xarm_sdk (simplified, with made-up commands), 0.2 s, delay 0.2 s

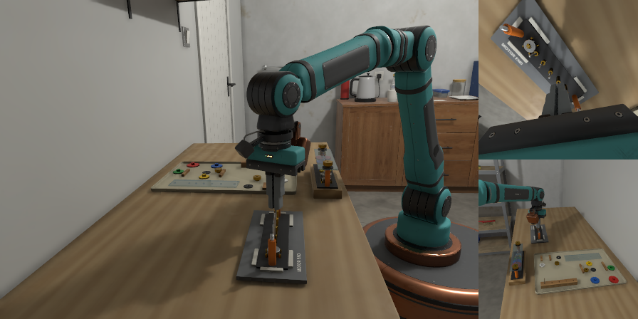R 731 429 880, 0 0 -100, 75 -66 0, 3. Camera 871 1058 1160, -10 -96 -27, -99 12 -5
arm.set_servo_cartesian([730.6, 429.3, 879.9, 179.8, -0.1, 48.8])
arm.set_gripper_position(22)

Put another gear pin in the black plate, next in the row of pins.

arm.set_servo_cartesian([730.5, 428.9, 869.4, 179.8, 0.0, 48.8])
arm.set_gripper_position(0)
